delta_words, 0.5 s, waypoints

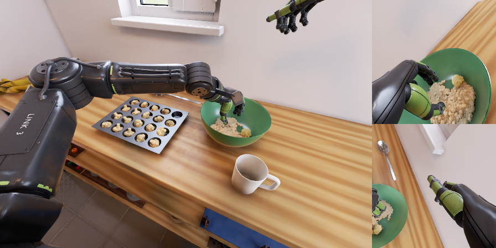R 287 103 460, 1 100 -1, -25 1 97, 0, tips 64 96 80, 23 81 105, 5 84 111, -13 78 105, -32 69 91. L 159 337 411, 21 98 5, -76 20 -62, 45, tips 15 -17 124, 24 -77 125, 7 -76 125, -10 -41 66, -21 -39 59. Base. Head 15 42. Camera 437, 0 67 74, 100 0 0

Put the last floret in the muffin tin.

R right 1t500499499i500500500m500500500r500500500l500500500 L right 45 down 34 near 10 ccw 2 tipright 2 close 1t500500500r500500499l500500500 B500500500 E499500
